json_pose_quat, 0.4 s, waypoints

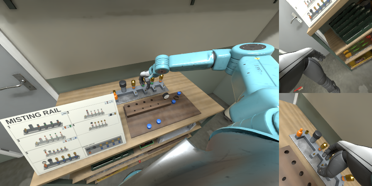R 508 -306 1021, -1 0 -100, 100 4 -1, 38, tips 15 20 124, 24 73 125, 6 73 125. L 150 400 754, 0 0 -100, -100 0 0, 96, tips 15 12 123, 21 -106 124, 4 -106 125. Base. Head -30 46. Camera 117 -40 1432, 61 -35 -71, -50 -87 0
{"right": {"position": [0.508, -0.306, 1.021], "rotation": [0.001, -0.692, -0.722, 0.002], "gripper": 0.038, "thumb": [0.015, 0.020, 0.124], "index": [0.024, 0.073, 0.125], "middle": [0.006, 0.073, 0.125]}, "left": {"position": [0.150, 0.400, 0.754], "rotation": [0.000, 0.707, -0.707, 0.000], "gripper": 0.096, "thumb": [0.015, 0.012, 0.123], "index": [0.021, -0.106, 0.124], "middle": [0.004, -0.106, 0.125]}, "base": [0.000, 0.000, 0.000], "head": [-0.520, 0.794]}

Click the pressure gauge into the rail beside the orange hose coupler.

{"right": {"position": [0.433, -0.430, 0.998], "rotation": [0.000, -0.765, -0.644, -0.001], "gripper": 0.037}}
